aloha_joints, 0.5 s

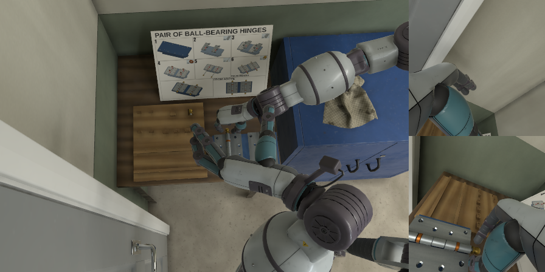R joints 53 68 -64 109 45 -43 48, 643 -336 74, 2 13 -99, 99 10 4, 13, tips 20 35 152, 24 81 154, 9 55 88. L joints 80 0 -32 121 20 -111 116, 616 -146 707, 43 -82 -37, -85 -51 14, 119, tips 21 14 152, 30 -130 154, 6 -130 154. Torso joints 550. Base. Camera 602 88 1385, 8 -27 -96, -96 -29 0
[1.401, 0.001, -0.557, 2.109, 0.356, -1.934, 2.026, 1.00, 0.021, 0.014, 0.152, 0.030, -0.130, 0.154, 0.006, -0.130, 0.154, 0.928, 1.182, -1.118, 1.898, 0.779, -0.750, 0.839, 0.11, 0.020, 0.035, 0.152, 0.024, 0.081, 0.154, 0.009, 0.055, 0.088, 0.550, 0.000, 0.000, 0.000]

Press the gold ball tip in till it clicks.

[1.401, 0.002, -0.557, 2.109, 0.357, -1.934, 2.026, 1.00, 0.021, 0.013, 0.152, 0.030, -0.130, 0.154, 0.006, -0.130, 0.154, 0.911, 1.222, -1.116, 1.892, 0.807, -0.706, 0.812, 0.10, 0.022, 0.035, 0.153, 0.023, 0.080, 0.154, 0.009, 0.054, 0.092, 0.550, 0.000, 0.000, 0.000]
